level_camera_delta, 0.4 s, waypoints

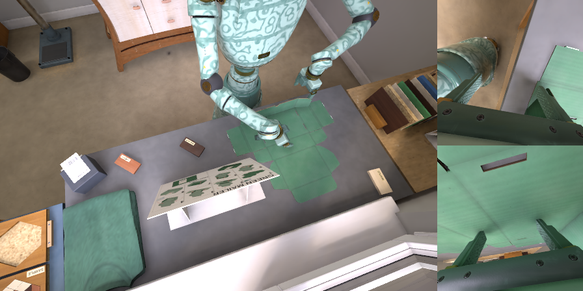R 325 853 392, 61 76 22, -34 0 94, 95. L 436 839 637, 0 100 0, 35 0 -94, 103. Base. Camera 872, 0 93 37, 100 0 0

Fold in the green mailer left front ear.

R500507502499500501501 L491500457500500500501 B500500500
